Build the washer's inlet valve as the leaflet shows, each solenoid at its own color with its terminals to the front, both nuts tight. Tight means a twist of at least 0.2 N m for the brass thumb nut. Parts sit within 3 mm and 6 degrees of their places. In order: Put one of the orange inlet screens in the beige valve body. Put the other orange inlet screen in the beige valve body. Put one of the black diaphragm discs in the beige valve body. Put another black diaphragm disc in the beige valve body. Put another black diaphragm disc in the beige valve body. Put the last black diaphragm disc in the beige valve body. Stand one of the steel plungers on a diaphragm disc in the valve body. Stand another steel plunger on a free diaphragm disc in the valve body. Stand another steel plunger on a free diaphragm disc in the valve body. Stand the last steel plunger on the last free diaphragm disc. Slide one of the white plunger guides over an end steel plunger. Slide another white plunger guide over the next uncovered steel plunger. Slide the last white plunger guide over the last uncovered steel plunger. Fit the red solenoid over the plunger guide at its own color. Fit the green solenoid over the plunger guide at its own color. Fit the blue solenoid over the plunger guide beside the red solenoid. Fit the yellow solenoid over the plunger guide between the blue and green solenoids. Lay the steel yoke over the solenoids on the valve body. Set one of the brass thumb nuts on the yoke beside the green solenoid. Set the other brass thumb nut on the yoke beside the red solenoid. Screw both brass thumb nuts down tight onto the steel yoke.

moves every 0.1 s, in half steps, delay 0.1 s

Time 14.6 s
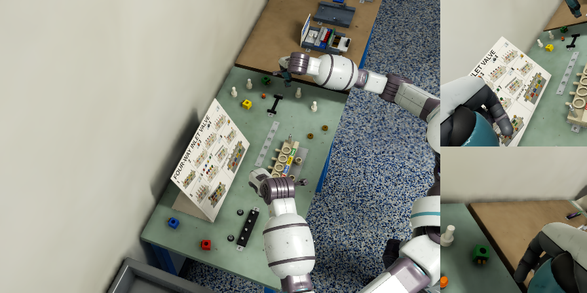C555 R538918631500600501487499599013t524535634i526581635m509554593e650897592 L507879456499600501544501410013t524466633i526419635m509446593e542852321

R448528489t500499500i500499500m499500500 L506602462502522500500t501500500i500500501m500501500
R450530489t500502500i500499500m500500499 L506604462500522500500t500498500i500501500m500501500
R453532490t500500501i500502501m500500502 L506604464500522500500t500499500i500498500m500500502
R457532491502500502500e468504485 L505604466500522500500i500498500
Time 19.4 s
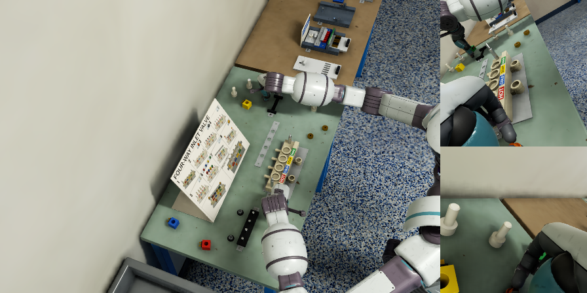C555 R517942631500600503488497599000t525543633i528569635m509556579e633902582 L528929480500600502482502402000t524458633i527431635m509445583e534876342

L541488608500524502500e458516610
L543490607500524502500e462510613
L540490604500522502500e468510612
L535500588500518500500t501497499e479514597
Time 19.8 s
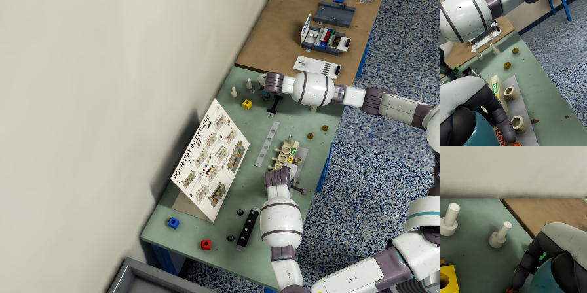C555 R517942631500600503488497599000t525543633i528569635m509556579e633902582 L536926503499600501465501406000t524458633i527431635m509445583e527879366

L529510571500512500500t501496499m500500499
L516518543i501503498m500500498
L509522521t500497499i500502499
L503516503
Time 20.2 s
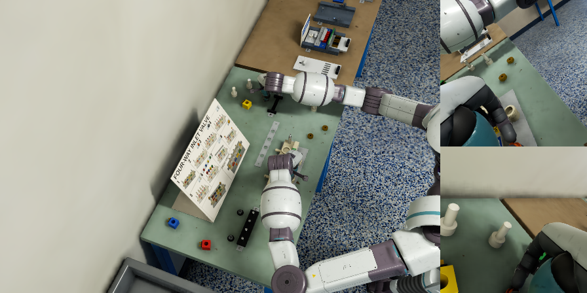C555 R517942631500600503488497599000t525543633i528569635m509556579e633902582 L540930513500600501460501408000t524457633i527431635m509445582e525882377

L500506500m500500501
Lm500500502
hold
hold
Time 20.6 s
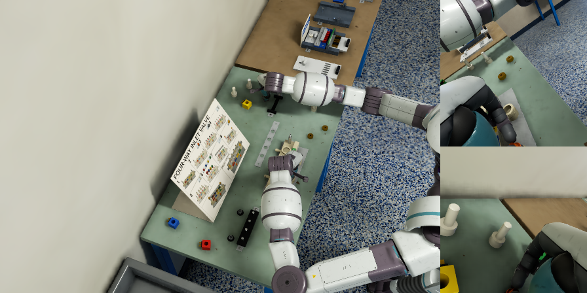C555 R517942631500600503488497599000t525543633i528569635m509556579e633902582 L540930513499600501460501408000t524457633i527431635m509445583e526883377

hold
hold
L498500500
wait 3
L500502502501500504500
L498504502502500508500
L499506504502502510500
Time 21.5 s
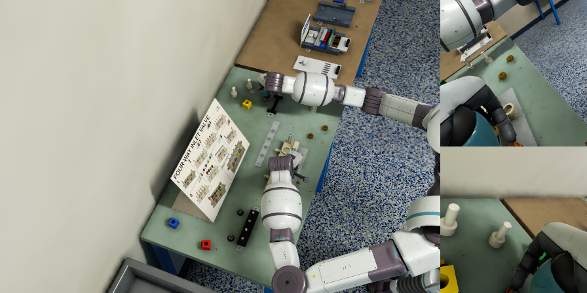C555 R517942631500600503488497599000t525543633i528569635m509556579e633902582 L540931513497600502460500408000t524457633i527431635m509445583e526883377

L501506504500500508500
L500506502499500506500
L500506500500500502500
L498506500
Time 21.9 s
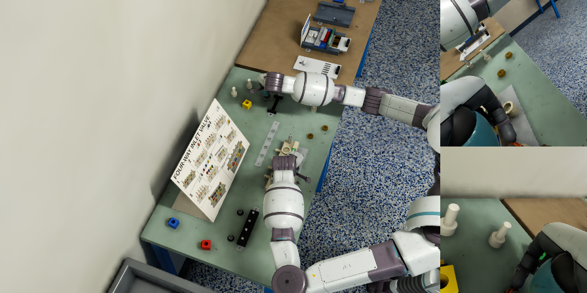C555 R517941631500600503488497599000t525543633i528569635m509556579e633902582 L540932514493600502460499408000t524457633i527431635m509445583e526883377

L498506500
L500508500
L500512500t501497499
L500516500i501503499m500500499
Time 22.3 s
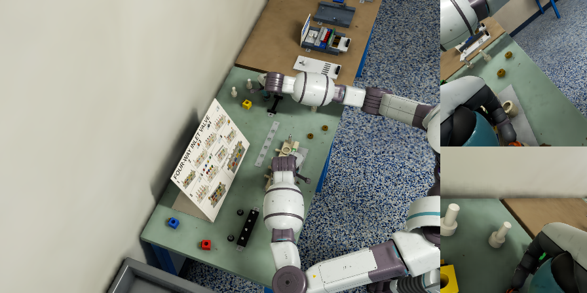C555 R517941631500600503488497599000t525543633i528569635m509556579e633902582 L540932514493600503460500408000t524457632i527431635m509445583e526883377

L500522500
L500524500
L500526502i500504498
Lm500500501
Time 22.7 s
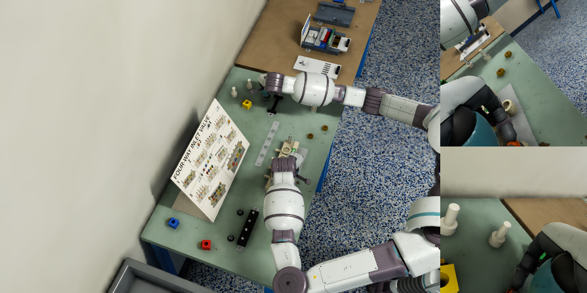C555 R517941631500600503488497599000t525543633i528569635m509556579e633902582 L540933513493600503460500408000t524458631i527430636m509445582e526884377

hold
Lt501496501
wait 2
L501520504
L501516504
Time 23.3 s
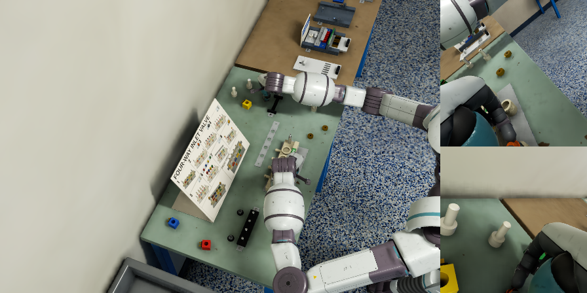C555 R517941631500600503488497599000t525543632i528569635m509556579e633902582 L540933513493600503460500408001t524459630i527431635m509445583e526884377

L501510504
L500502502
L500496502
L500492502m500500501
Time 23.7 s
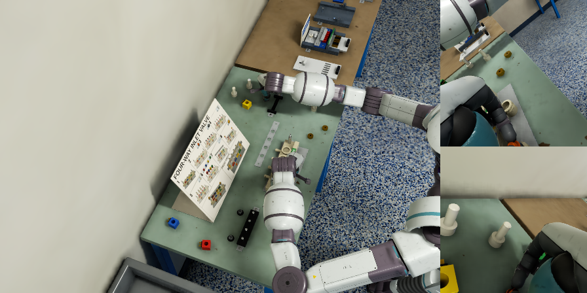C555 R517941631500600503488497599000t525543632i528569635m509556579e633902582 L540933513493600502460499408000t524458632i527431635m509445583e526883377

L500490502
L498492502t501496499i501504498
Lt500496499i500503499m500500498
L500504500t500497499i500502499m500500499
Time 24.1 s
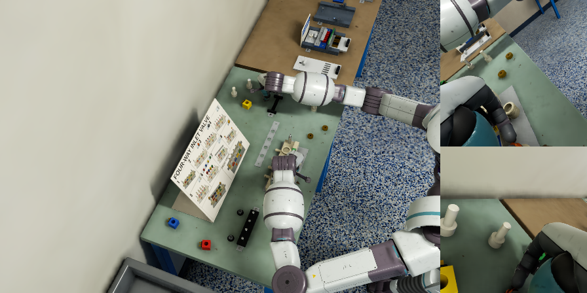C555 R517941631500600503488497599000t525543632i528569635m509556579e633902582 L540931514493600502460499408000t524457633i527431635m509445584e526883377

hold
hold
Lm500500501
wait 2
L496502501500500492500
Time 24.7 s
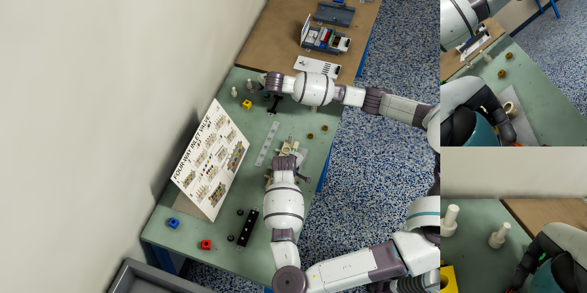C555 R517941631500600503488497599000t525543632i528569635m509556579e633902582 L540931514493600502460499408000t524457633i527431635m509445584e526883377

L496504501501500485500e500500500
hold
L498504500
L500506502
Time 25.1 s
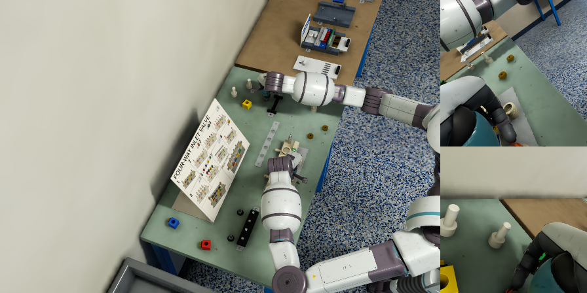C555 R517941631500600503488497599000t525543632i528569635m509556579e633902582 L540932514499600503460502408000t524457633i527431635m509445584e526883377

L500508502
L500510500t500496498m500500499
L500512500t500495498i500503499m500500498
L500518500m500499497
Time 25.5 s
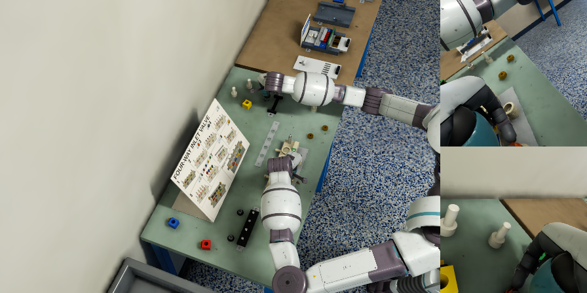C555 R517941631500600503488497599000t525543632i528569635m509556579e633902582 L540932514499600503460502408000t524457632i527431635m509445583e526883377

L500522500t501494498i501505499m500499497
L500524502t501494498
L500520502m500500498
hold
